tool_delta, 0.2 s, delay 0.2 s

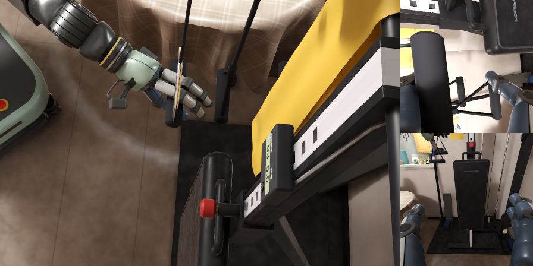R -423 1026 228, 100 7 -3, -3 -3 -100, 126, tips 0 -75 146, 12 74 147, -12 74 147. L 74 874 347, 82 38 -43, -33 93 18, 61, tips 0 38 144, 12 -39 147, -12 -42 146. Camera 2117, 10 94 33, 99 -10 0

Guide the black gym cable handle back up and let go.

R500500501 L500481446503500500514t500511500i500490500m500491500
